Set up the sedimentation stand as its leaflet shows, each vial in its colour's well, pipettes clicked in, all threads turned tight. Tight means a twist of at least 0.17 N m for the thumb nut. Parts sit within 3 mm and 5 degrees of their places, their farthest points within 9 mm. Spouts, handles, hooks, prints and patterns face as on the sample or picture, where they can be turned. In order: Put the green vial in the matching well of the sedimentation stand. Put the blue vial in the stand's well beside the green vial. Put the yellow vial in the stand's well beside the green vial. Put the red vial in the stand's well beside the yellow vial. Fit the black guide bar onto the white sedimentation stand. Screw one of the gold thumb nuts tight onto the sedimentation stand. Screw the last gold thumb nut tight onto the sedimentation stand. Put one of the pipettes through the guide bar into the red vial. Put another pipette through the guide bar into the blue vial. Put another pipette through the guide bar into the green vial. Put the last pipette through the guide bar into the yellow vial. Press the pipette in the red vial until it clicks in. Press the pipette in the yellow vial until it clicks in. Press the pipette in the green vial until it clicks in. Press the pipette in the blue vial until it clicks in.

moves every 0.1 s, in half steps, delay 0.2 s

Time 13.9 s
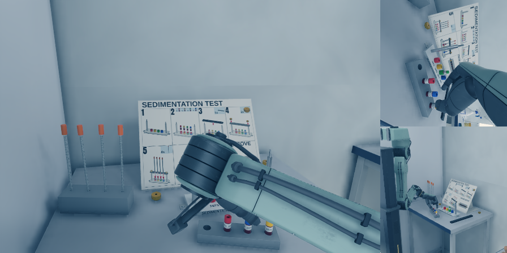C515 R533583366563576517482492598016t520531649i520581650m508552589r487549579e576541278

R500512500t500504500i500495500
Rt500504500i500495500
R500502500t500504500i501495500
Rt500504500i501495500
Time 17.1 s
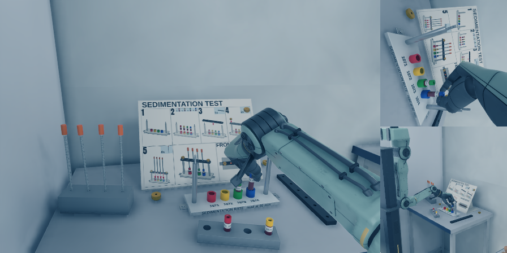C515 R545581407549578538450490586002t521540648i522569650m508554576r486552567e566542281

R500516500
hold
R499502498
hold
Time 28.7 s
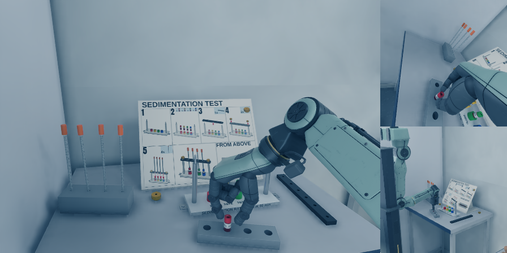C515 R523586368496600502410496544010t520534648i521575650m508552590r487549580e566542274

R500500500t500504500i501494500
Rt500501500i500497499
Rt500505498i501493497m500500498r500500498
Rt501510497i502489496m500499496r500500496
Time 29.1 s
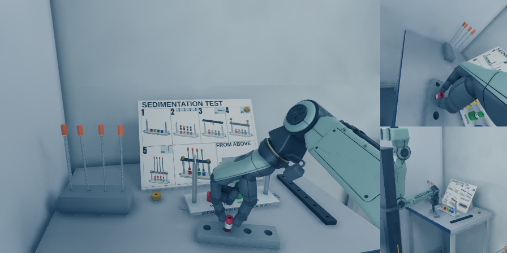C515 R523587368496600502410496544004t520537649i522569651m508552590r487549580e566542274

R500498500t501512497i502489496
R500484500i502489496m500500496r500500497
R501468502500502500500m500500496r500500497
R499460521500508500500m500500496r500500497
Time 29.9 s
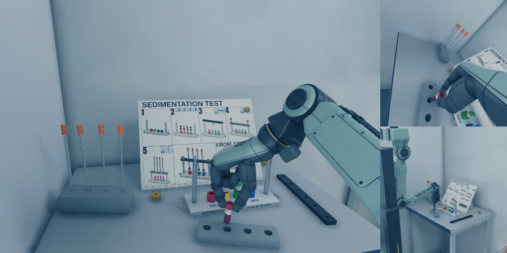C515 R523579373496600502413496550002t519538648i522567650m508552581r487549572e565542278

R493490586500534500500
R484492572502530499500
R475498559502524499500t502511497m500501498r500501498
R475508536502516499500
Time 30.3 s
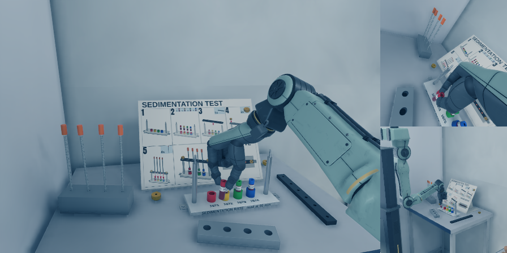C515 R522577389497600502426496567003t519538648i523567650m508552578r487550569e563542292

R483512520502510499500
R492508506
hold
hold
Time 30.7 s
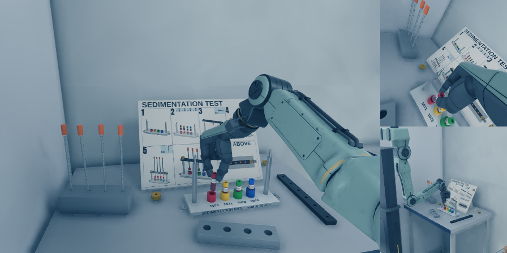C515 R517577401498600502438497578003t520538648i522567650m508554575r487551567e561542298

R500500500
hold
R498502501503500501500
R499504503505500502500
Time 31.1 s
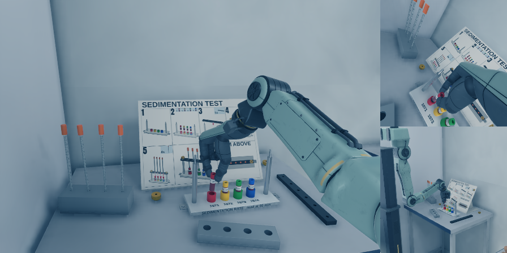C515 R517578401498600503438497579003t520538648i522567650m508554575r487551567e561542298

R500504500505500502500
R500502500504500500500
hold
hold
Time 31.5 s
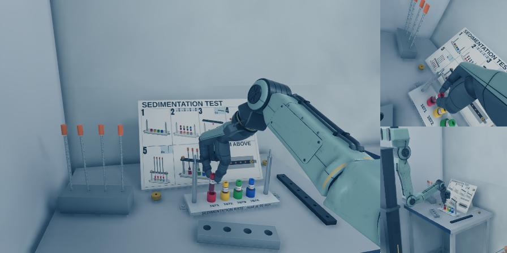C515 R517578401497600505438494579003t520538648i522567650m508554575r487551567e562542296

R498502501
R498506501t503512497
R500510500
R500514500
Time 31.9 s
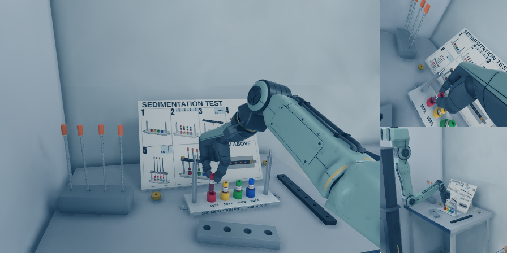C515 R516578402497600506438493578003t520538648i522567650m508554575r487551567e562542296

R500520500
R500526500
R500524500
R500516500
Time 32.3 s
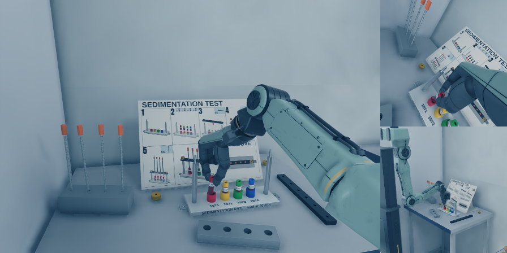C515 R516581402497600506438493578003t521538648i522567650m508554575r487551567e562542296

hold
hold
hold
hold
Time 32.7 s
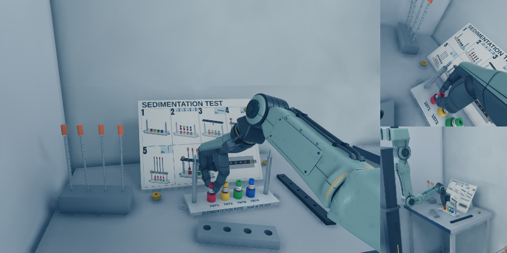C515 R516586402497600506438493578003t521538648i522567650m508554575r487551567e562542295

R500502500t501509498i501492498
Rt500503499i500497499
Rt500499500i500500499
Ri500500499
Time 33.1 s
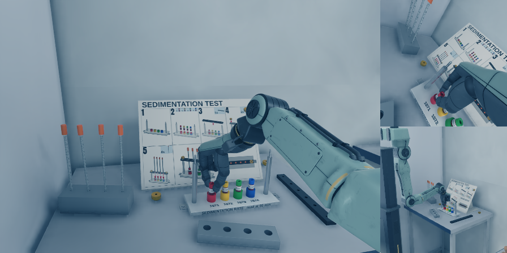C515 R516586402497600506438493578003t521538648i522568651m508554575r487551567e562542295

Rt500499500i500501500
R500498500
Rt500497500i500503500
R500494500t500494500i499508500m500499503r500499504
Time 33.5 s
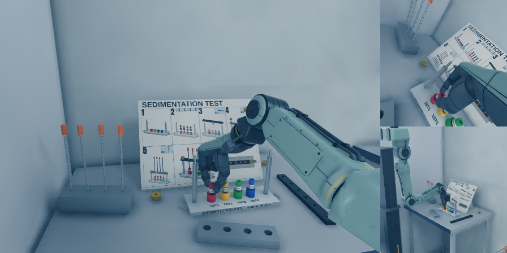C515 R516586402497600506438493578006t521536649i522569650m508554575r487551567e562542295

R500480500t499491500i498513500m500499505r500498506
R503468501t499490500i498514500m500499509r500499507
R522464496505490496500t499492500i498511500m500501506r500499507
R545468492508480489500m500500503r500499506
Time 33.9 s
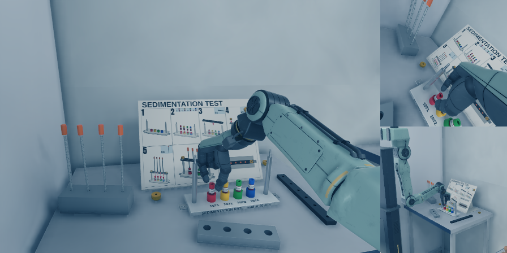C515 R516582402497600507438493578018t520528649i521579650m508553579r487550572e562542295

R561480488512474488500t500499500m500500503r500499504
R567492487514472487500t500501500m500500503
R571502486514470487500t500502500r500500501
R571504486515470486500m500500503
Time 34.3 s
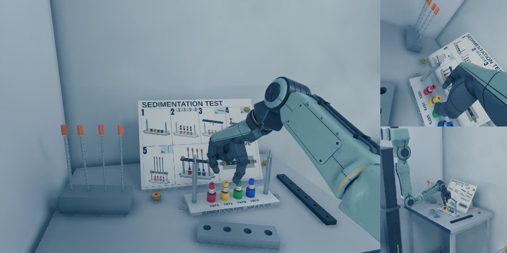C515 R527577400503599514426492567028t519523649i519588650m508552586r487549579e563542293

R571504486515472486500
R571506486516472488500
R569508486519470489500
R566508490519470489500
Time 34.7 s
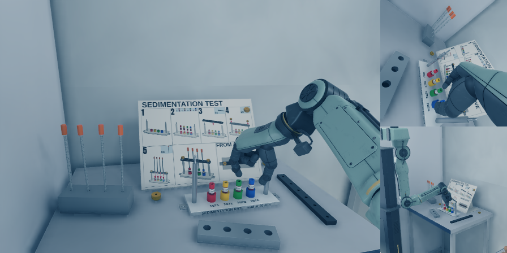C515 R541577398507596526414493551027t519524649i519588650m508552589r487549579e564542288

R564510495518472491500
R563512502518472491500
R566514512520472490500
R568516520519470493500
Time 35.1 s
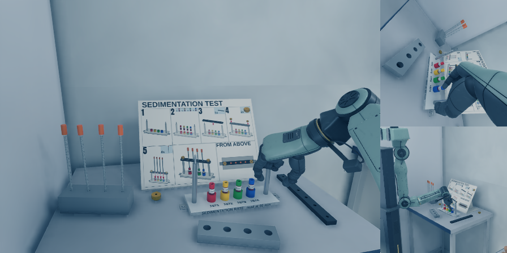C515 R558579396506590543404493526026t519525649i519588650m508552589r487549579e564542286

R572520529518470496500
R575524539518472496500
R569526542516474497500
R560528540513478498500
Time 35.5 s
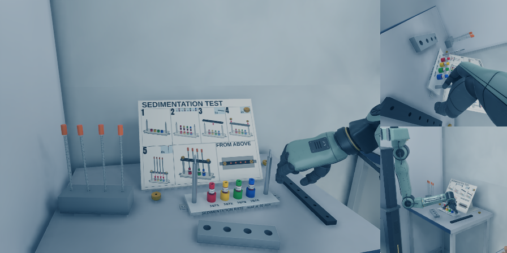C515 R573583402497582557400495503026t519525649i519588650m508552589r487549579e567542294

R541528529508486498500
R523524515504492498500
R507514505
hold
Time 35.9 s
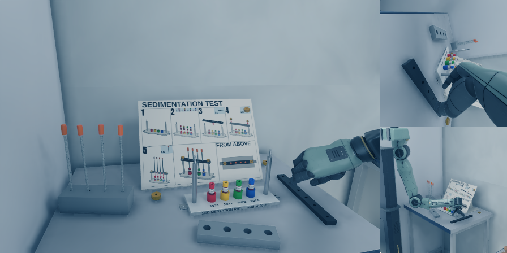C515 R584589410489577563401496488026t519525649i519588650m508552589r487549579e576540307

hold
hold
R500512500t500501500i500497500
R498526501t500505500i500494500
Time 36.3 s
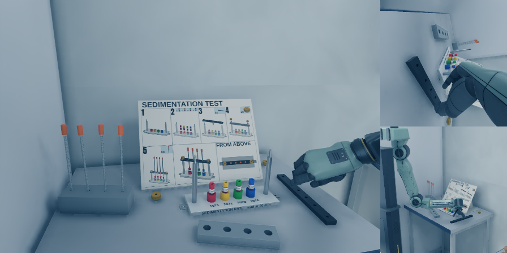C515 R584590410489577563401497487026t519525649i519588650m508552589r487549579e577539308

R497528499
R499524498t500504500i501494500
R499520498t500504500i501494500
R500512500i501494500
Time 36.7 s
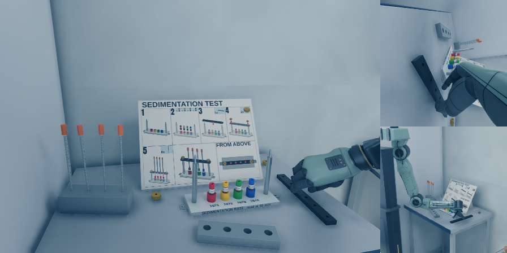C515 R584595410489577563401497487020t519529649i520583650m508552589r487549579e577539308

Rt500504500i501494500
Rt500504500i500494500
Rt500504500i499500500
Rt501504499i501495498
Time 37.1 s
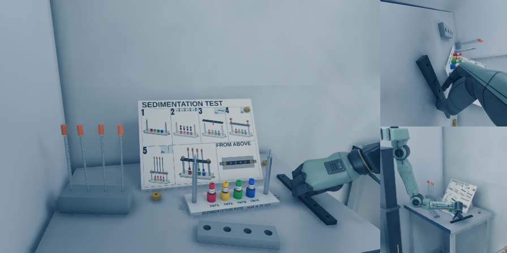C515 R584597410489577563401497487013t519532649i521577651m508552589r487549579e577539308

Rt501508498i502490497m500500497r500500497
Rt501512497i502485496m500500496
R500498500i502487496m500500496r500500496
R500488500t501513497i502487496m500500496r500500497
R500476500m500500496r500500497
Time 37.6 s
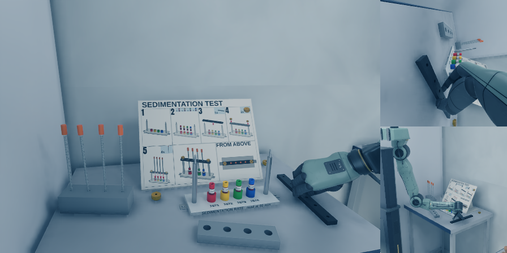C515 R584597410489577563401497487011t519533649i521575650m508553586r487549577e577539308

R500472500m500500496r500500497
R500474500
R500484500m500500496r500501497
R500494500
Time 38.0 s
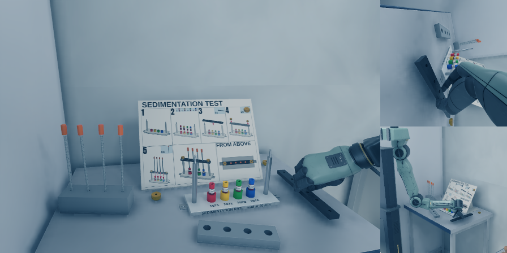C515 R584592410489577563401497487011t519533649i521574650m508553581r487549573e577539308

Rm500500497r500501497
Rm500501498r500501497
Rr500498499
hold
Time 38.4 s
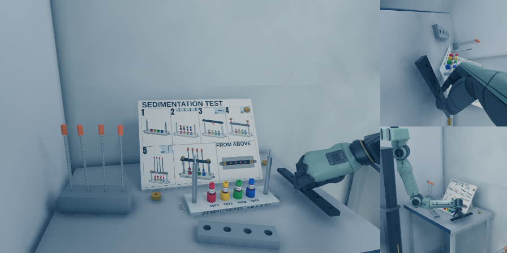C515 R584591410489577563401497487011t519533649i521574650m508553577r487550569e577539308

hold
Rr500499501
Rr500499501
Rr500499501
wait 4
R497482499502504499500
R495462498500506500500
R487444495500516500500
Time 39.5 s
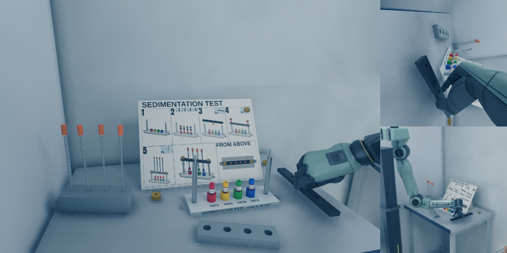C515 R584591410489577563401497487012t519533649i521574650m508554576r487547570e577539308

R479434493501526502500
R472434489501532502500
R471438490501534502500
R469444491500536500500
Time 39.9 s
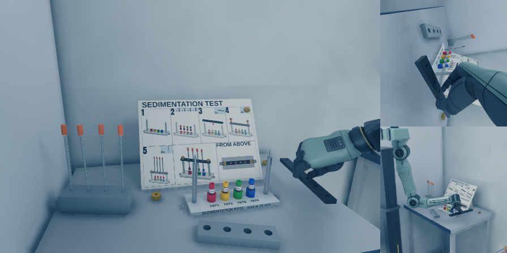C515 R582579409497577564400496499012t519533649i521574650m508554576r487547570e573541302

R468450493500536500500
R466454494503534501500
R462456494503534501500
R457458494501536502500
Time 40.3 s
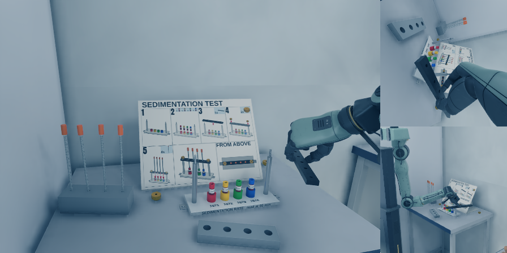C515 R577568407512577562403497523012t519533649i521574650m508554576r487547570e566542291

R455462495501536502500
R452468497503534501500
R448474499502534499500
R447480501502534499500
